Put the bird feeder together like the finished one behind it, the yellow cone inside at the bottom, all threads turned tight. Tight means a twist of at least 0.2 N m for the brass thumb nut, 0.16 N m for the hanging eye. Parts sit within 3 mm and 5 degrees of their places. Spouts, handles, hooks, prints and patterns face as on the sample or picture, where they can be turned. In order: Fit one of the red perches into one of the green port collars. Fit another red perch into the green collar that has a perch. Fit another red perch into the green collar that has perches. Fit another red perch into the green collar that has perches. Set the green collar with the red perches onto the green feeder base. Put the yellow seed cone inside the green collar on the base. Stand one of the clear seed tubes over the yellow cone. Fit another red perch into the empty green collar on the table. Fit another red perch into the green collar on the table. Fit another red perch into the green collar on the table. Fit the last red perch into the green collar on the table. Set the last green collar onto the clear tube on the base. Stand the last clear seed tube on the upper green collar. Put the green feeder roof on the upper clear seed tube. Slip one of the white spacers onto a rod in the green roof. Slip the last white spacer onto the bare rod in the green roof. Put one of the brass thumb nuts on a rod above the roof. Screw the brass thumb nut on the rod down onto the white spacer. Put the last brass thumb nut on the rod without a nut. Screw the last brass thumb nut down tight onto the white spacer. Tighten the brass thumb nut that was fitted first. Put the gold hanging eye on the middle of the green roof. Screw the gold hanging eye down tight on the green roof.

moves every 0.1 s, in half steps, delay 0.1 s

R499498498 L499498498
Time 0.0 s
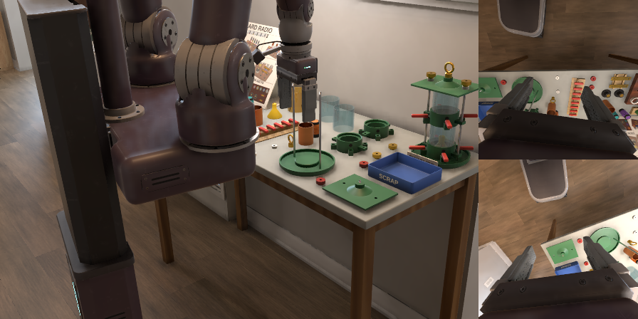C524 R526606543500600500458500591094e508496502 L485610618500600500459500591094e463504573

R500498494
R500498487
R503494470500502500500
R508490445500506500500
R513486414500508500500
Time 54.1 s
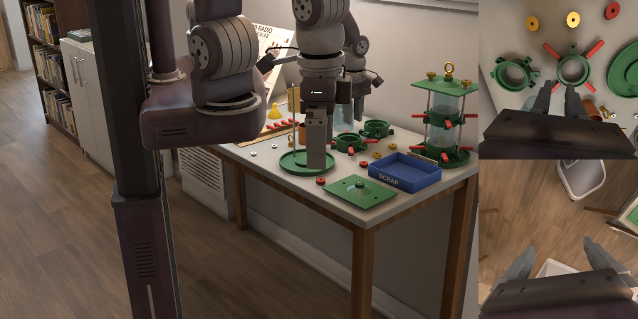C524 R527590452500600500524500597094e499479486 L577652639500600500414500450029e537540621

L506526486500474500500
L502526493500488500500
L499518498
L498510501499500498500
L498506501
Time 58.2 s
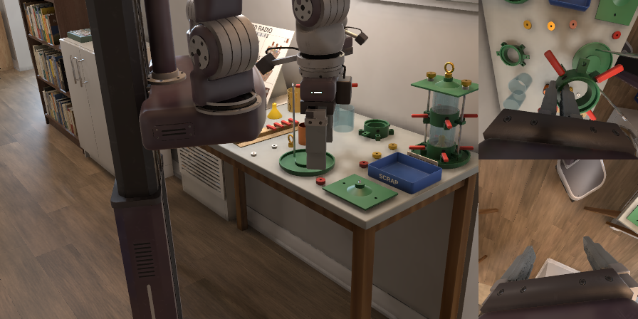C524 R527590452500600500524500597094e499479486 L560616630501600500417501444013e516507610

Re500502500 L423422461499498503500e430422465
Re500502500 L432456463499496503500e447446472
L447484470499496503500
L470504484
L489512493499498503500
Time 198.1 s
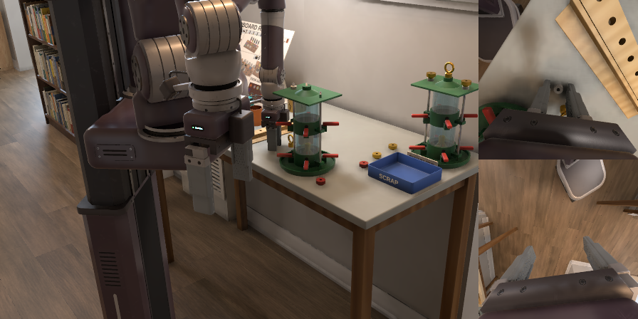C524 R490590422500600500549500587094e471484467 L517670640500600500535500594019e516542639

hold
L499498498
L499498498500500500496
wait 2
L499494498
L499484498
L499466498
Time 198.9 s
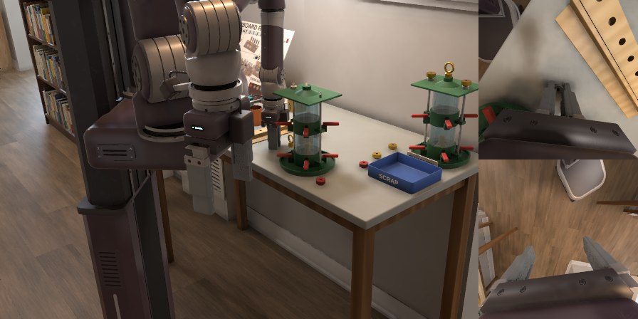C524 R490590422500600500549500587094e471484467 L517669640500600500535500594016e516542639

L499444498500502500500
L500416494500506500500
L501394489500512500500
L503384484500516500500
L504384480498518501500
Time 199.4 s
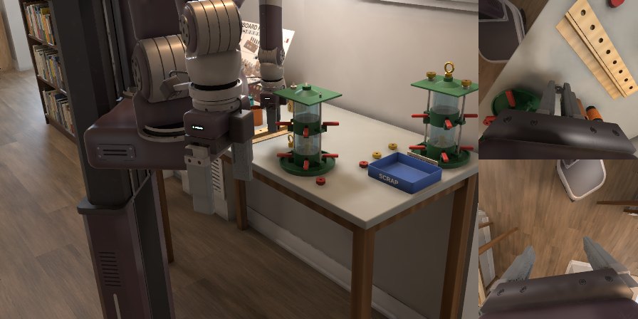C524 R490590422500600500549500587094e471484467 L517652639500600501539499592016e514525633

Re500502500 L507382475499522503500e484394436
L510376472498526501500
L519378461498526501500
L529384445498526501500
L544402428498526501500e479436387
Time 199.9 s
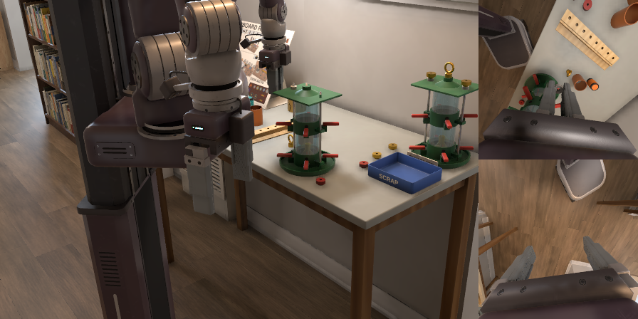C524 R489590422500600500549500587094e471484467 L520620633500600501557499582016e508496614

Re500498500 L559424413498526501500e486454395
L570448403498524501500e499474415
L579470398497522499500e513486435
L578490400496520499500e527498452
L572502408496520499500e536504461
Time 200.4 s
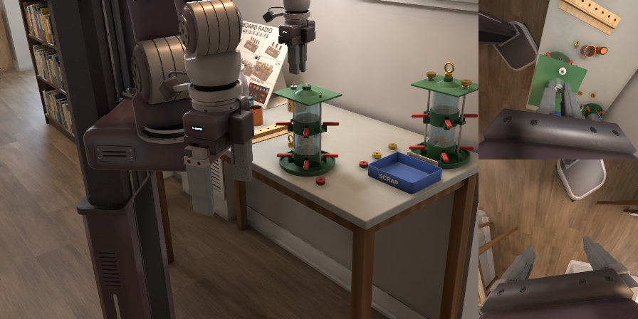C524 R489590422500600500549500587094e470484467 L535602610500600502574499567016e507485588

L557514428497514497500e538510474
L539524450497510497500e538514486
L521526473e532514496
L507522489e524512503
L502516499e514508504
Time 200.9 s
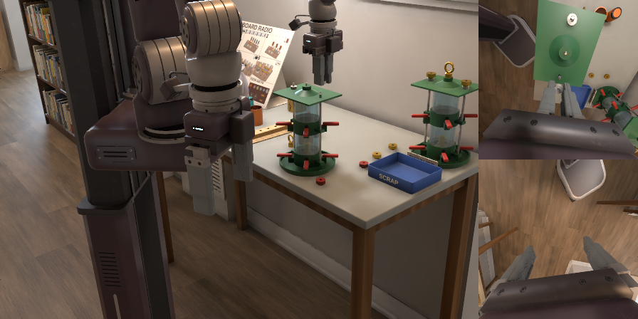C524 R490590422500600500549500587094e470484467 L548606593500600501581500558016e516487582

L499510503e509506501
Le504502501
hold
hold
hold
hold
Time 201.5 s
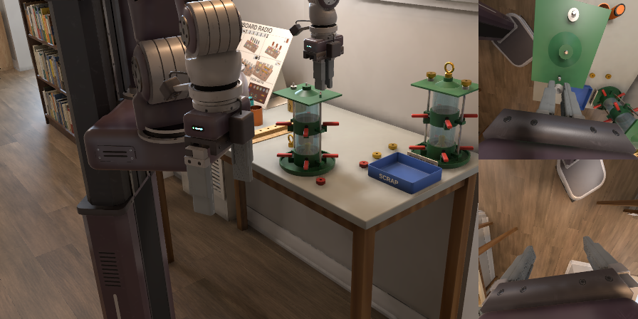C524 R490590422500600500549500587094e470484467 L548608593500600500581500558016e518489583

hold
L499500503
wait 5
L496500501
L495502506
L494502508
L492504509
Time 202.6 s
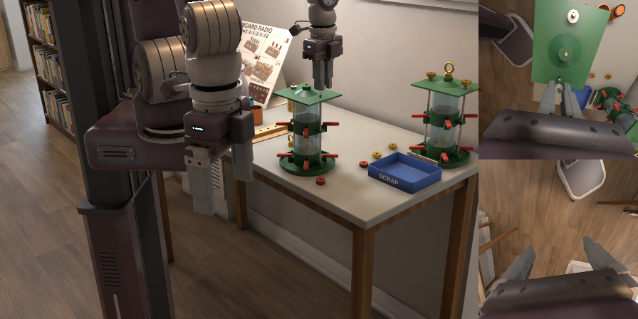C524 R490590422500600500549500587094e470484467 L548609594500600500581500558016e518489584

L494506506
L495506506501502502500
L497508503
L498508501500500500500
L500508500
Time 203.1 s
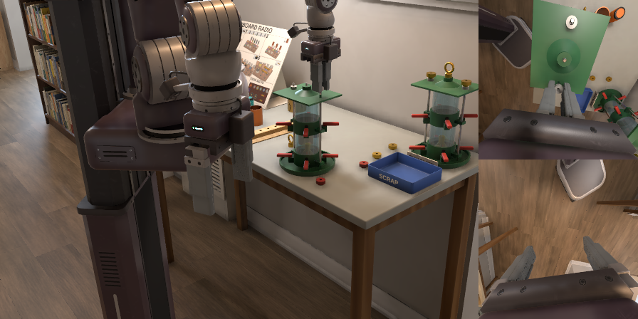C524 R490590422500600500549500587094e470484467 L547611596500600500582500558016e519490585

L498508501
L498508501
L500508500
L500508500
L500508500
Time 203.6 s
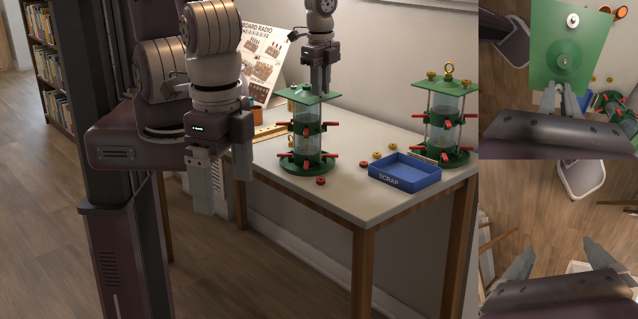C524 R490590422500600500549500587094e470484467 L547613596500600500581500558016e521491586

L498508501
L498506501
hold
hold
L499500498500500500512
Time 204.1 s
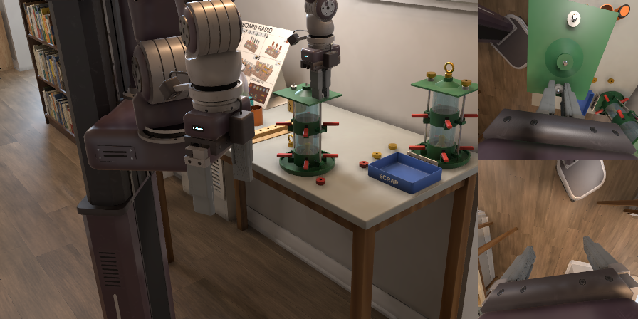C524 R490590422500600500549500587094e470484467 L547615596500600500581500558016e523493587

hold
hold
hold
L498498501
L498494501
L498490501
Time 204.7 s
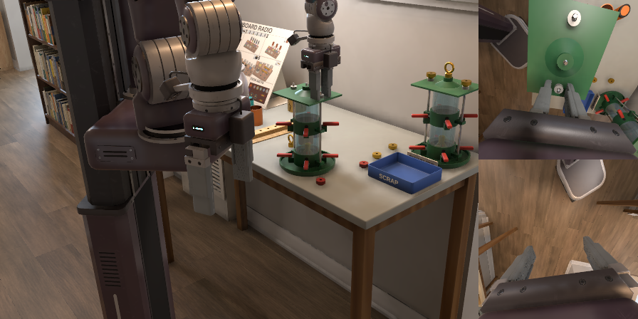C524 R490590422500600500549500587094e470484467 L547615596500600500581500558028e523493587

L498476501
L500458500
L504452501500496500500
L511456501500488500500
L528474504500472500500
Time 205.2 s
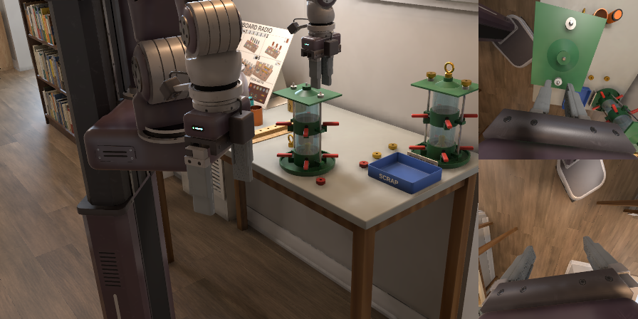C524 R489590422500600500549500587094e470484467 L547607596500600500580500560028e517488584

L546498507500456500500
L564518511500436500500
L578532515500420500514
L579544517500410500500
L571556520499406498500
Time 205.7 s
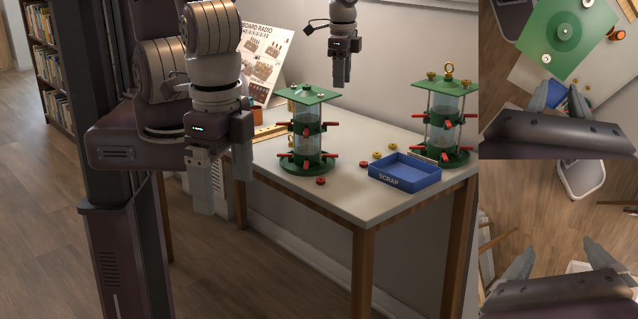C524 R490590422500600500549500587094e470484467 L563609598499600500537500593042e524493585

L561568521499404498500
L553580523501404497500
L548588525501404497500
L541594525501404497500
L540596527501404497500
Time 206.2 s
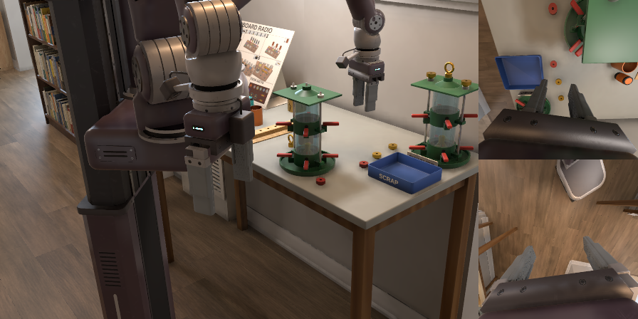C524 R490590422500600500549500587094e470484467 L578630604499600500452500588042e542511591

L539596530501406497500
L536594529501410497500
L531588526501416497500
L523574520501436497500
L513560515501458497500
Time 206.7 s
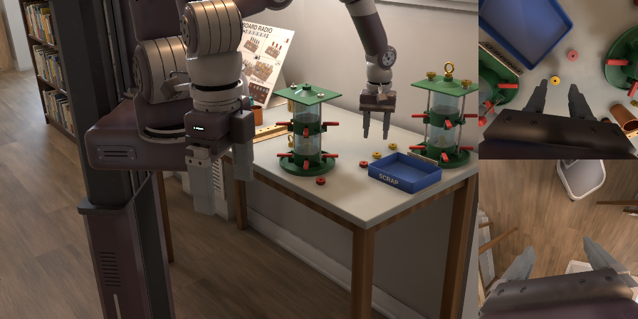C524 R490590422500600500549500587094e470484467 L588655610498600500403498525042e553536597

L504544507501478496500
L501528502
L498514501
L498506501
L497504499
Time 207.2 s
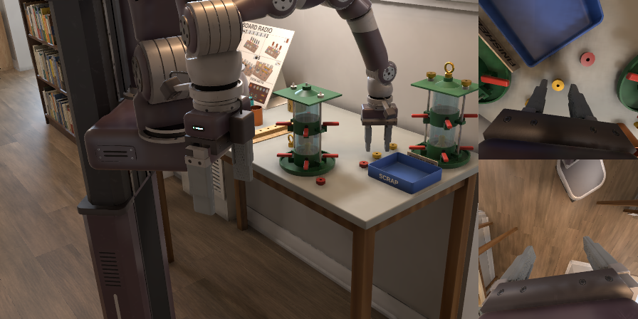C524 R490590422500600500549500587094e470484467 L589664612500600500401500511042e555546599

hold
hold
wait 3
L498496501
L497496499
hold
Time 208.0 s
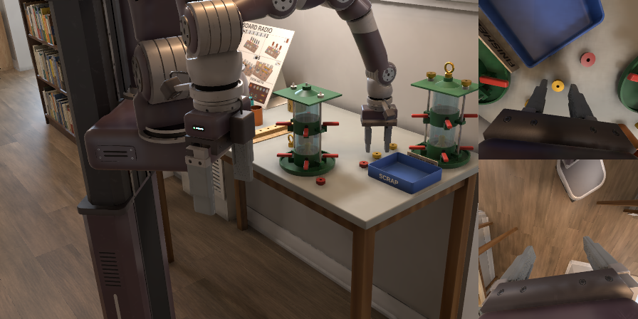C524 R490590422500600500549500587094e470484467 L589664612500600500401500512042e555547599

hold
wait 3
L499500503
L499506504501500502500
L499516504
L500524500
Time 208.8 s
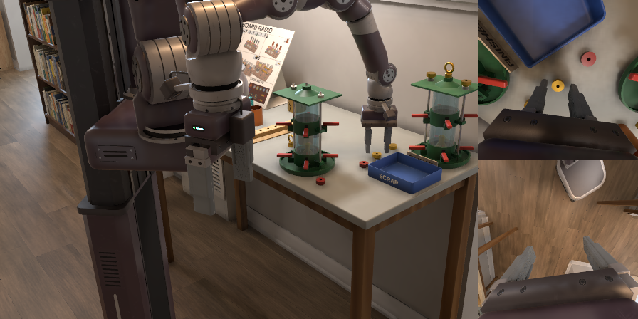C524 R490590422500600500549500587094e470484467 L589665612499600500401499512042e555548599

L500518500
L498506501
L498500501
hold
hold
L497498499499500498471
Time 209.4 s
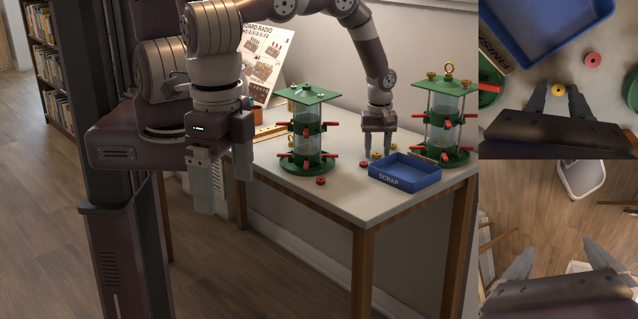C524 R490590422500600500549500587094e470484467 L590669612499600500401499512042e555552600

hold
L498498501500500500500
hold
hold
hold
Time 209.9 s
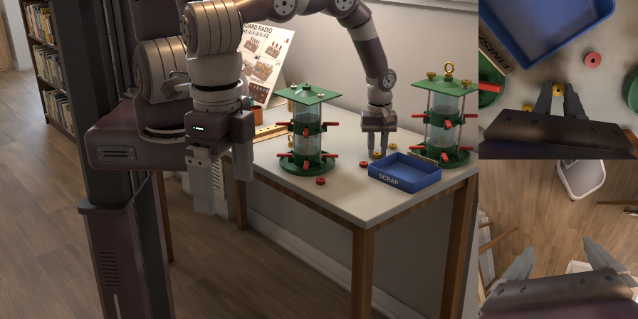C524 R490590422500600500549500587094e470484467 L590669613499600500401500512025e555552600

L497492499
L497482499
L496458499500496500500
L490434501500490500500
L471410509500466500500
L452392515500440500500
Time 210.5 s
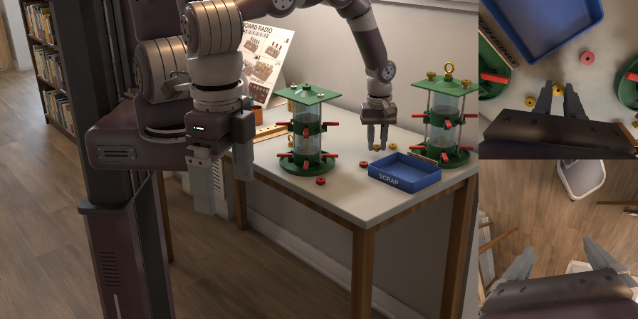C524 R490590422500600500549500587094e470484467 L589661613500600500400500508025e554544599

L437380520500422500500
L429378522499414503500
L427378523499410503500
L424380519499408503500
L414386514499406503500
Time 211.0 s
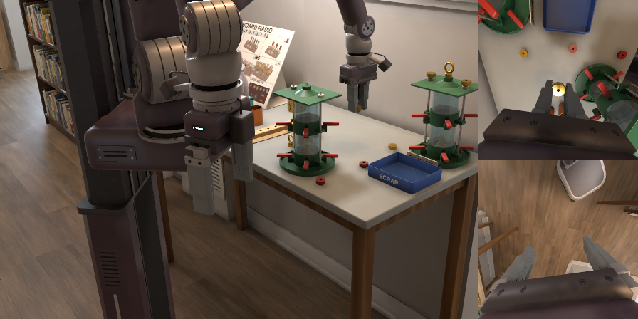C524 R490590422500600500549500587094e470484467 L574631618501600500418501443025e540514601

L404396509501404502500
L389416499501404502500
L376438491499406503500
L373458483499414503500
L385474479499424503500
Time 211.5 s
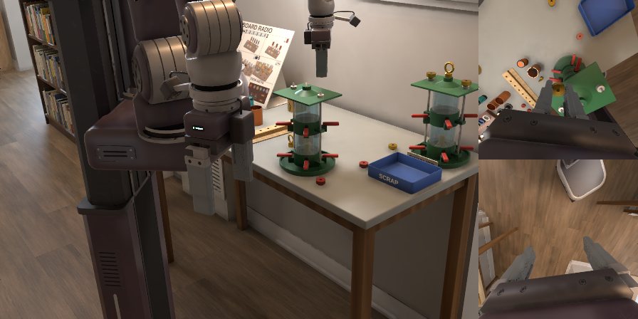C524 R490590422500600500549500587094e470484467 L547606620501600500490500401025e515491596

L410492480499442503500
L441508485499460504500
L470518492501478504500
L489520499501492502500
L499514503
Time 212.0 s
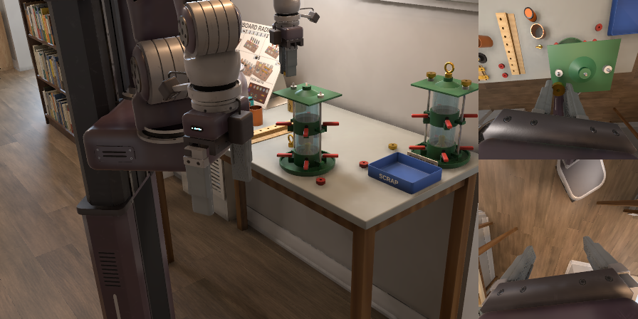C524 R489590422500600500549500587094e470484467 L527605616500600500536500407025e504486593

L500508500
hold
hold
hold
hold
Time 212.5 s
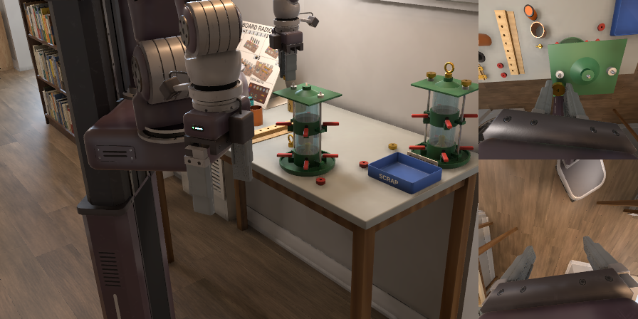C524 R489590422500600500549500587094e470484467 L527607616499600500536500407025e505487594

hold
hold
L500500500
hold
L500500500
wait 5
Re505488490 L507500502499496498500e515494514
L512502505499494498500e517496516
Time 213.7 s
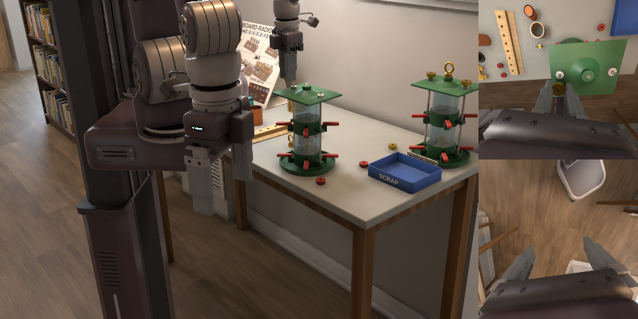C524 R489590422500600500549500587094e470484467 L527608616499600500536500407025e505487594

L515504508500492500500
L514504506500492500500
L511502503
L507506502499496498500
L503508501
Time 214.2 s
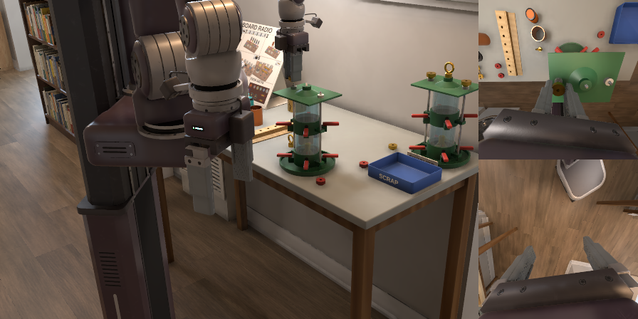C524 R490590422500600500549500587094e471483466 L531609617500600500542500409025e509488597

L500510500
L500510500
L500508500
hold
hold
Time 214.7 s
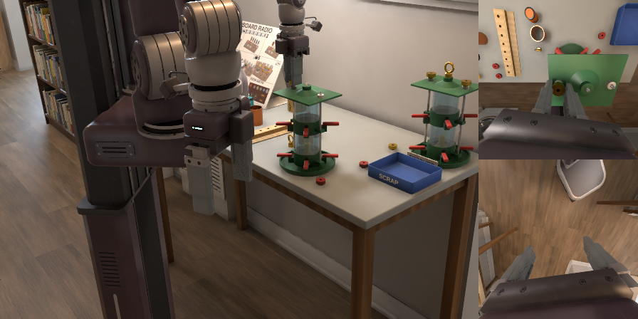C524 R489590422500600500549500587094e471483466 L531611618500600499543499410025e511490599

hold
L500502500500536500500
L500502500502572499500
L500502500502594499500
L500502500500606500500
L500502500501612502500
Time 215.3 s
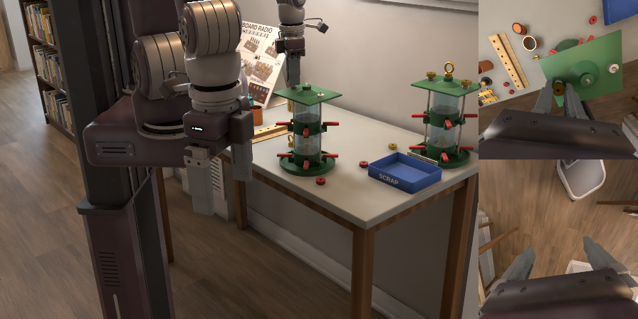C524 R489590422500600500549500587094e471483466 L531611618500600500501500400025e511490599

L500502500502614499500
L500502500500614500500
L502502499500614500500
L502502499502614499500
L502502499500614500500
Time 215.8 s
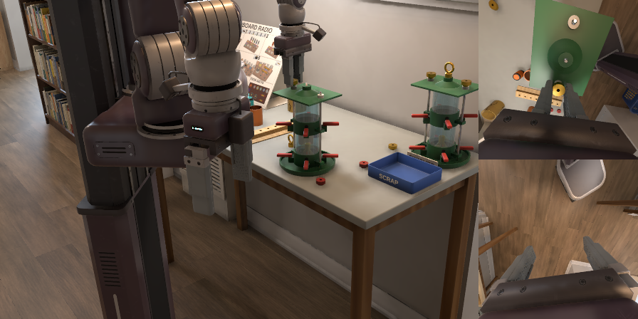C524 R489590422500600500549500587094e471483466 L531611618500600500415500448025e511490599

L502502499500614500500
L502502499500612500500
L502502499500612500500
L502502499500614500500
L501500497500614500500
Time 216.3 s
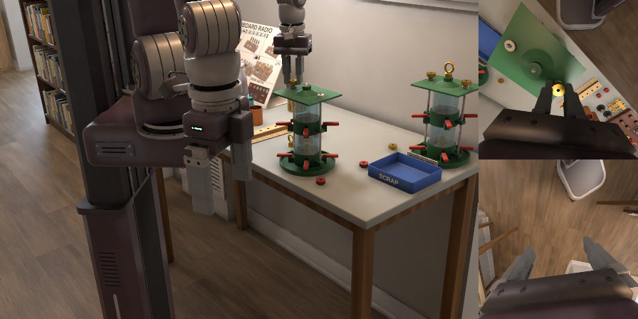C524 R489590422500600500549500587094e471483466 L531611618500600500412500547025e511490599

L501500497500614500500
L501500497500614500500
L501500497500614500500
L501500497500614500500
L499500498500614500500
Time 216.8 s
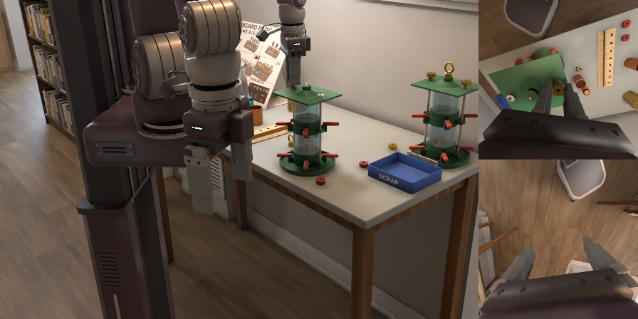C524 R489590422500600500549500587094e471483466 L531611618500600500496500600025e511490598

L499500498500612500500
L499500498500612500500
L499500498500612500500
L499500498500612500500
L499500498500612500500
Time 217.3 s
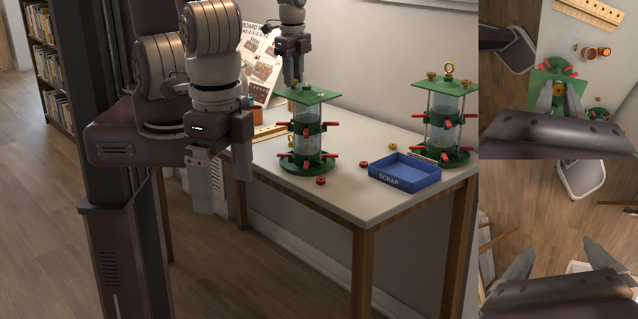C524 R489590422500600500549500587094e471483466 L531612618500600500584500554025e511490598

L499500498500612500500
L499500498500602500500
L499500498500584500500
L499500498500550500500
L499500498500518500500
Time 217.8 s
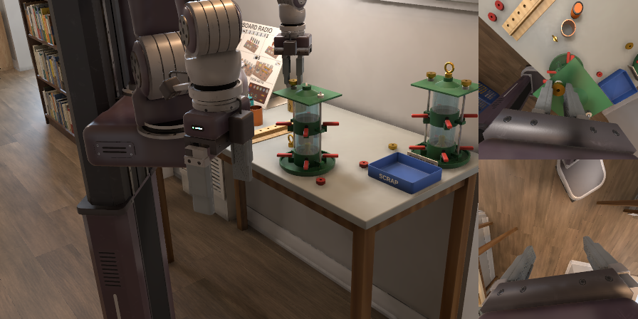C524 R489590422500600500549500587094e471483466 L531612618500600500593500464025e511490598

hold
hold
L499500498500500500510
hold
hold
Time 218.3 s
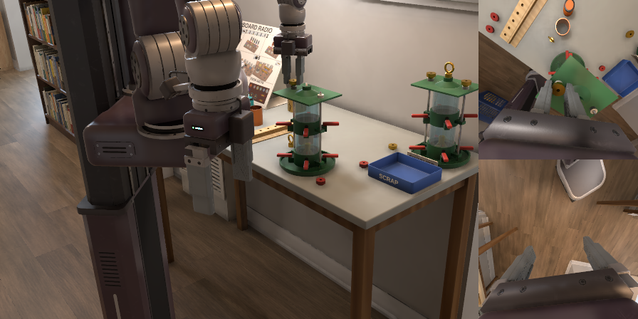C524 R489590422500600500549500587094e471483466 L531612617500600500590500456035e511490598

L500498500
L500498500500482500500
L500498500500448500500e503498503
L500498500500418500500
L500500500502398499500
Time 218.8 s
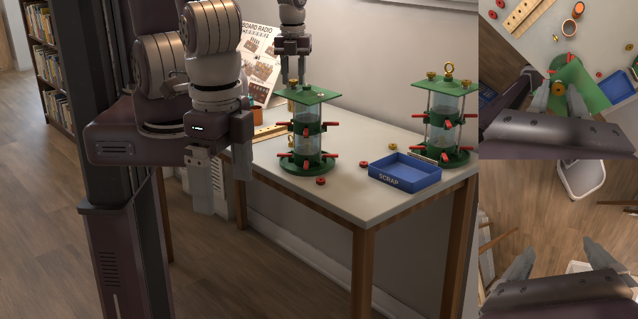C524 R490590422500600500549500587094e471483466 L531611617500600500598500480035e511490598

L498500501502390499500
L498498501500388500500
L500498500500388500500
L500500500500388500500
L499500498500388500500
